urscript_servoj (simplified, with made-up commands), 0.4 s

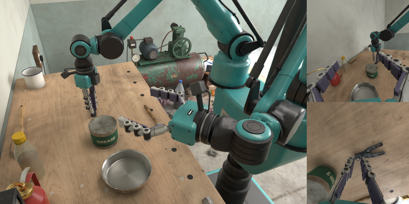R joints 7 43 131 0 90 -150, 617 -246 46, 0 0 -100, -60 -80 0, 19. L joints 23 19 152 86 75 94, 532 120 291, 61 -79 -7, -79 -62 5, 116. Torso joints 197. Camera 649 543 619, -28 -76 -59, -94 35 1
right: servoj([0.1171, 0.7588, 2.2941, 0.0021, 1.5707, -2.6173])
right: rq_move(212)
left: servoj([0.3938, 0.3322, 2.6449, 1.4992, 1.3049, 1.6344])
left: rq_move(0)
set_torso([0.197])

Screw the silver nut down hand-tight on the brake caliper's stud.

right: servoj([0.1170, 0.7551, 2.3000, 0.0000, 1.5631, -2.6213])
right: rq_move(236)
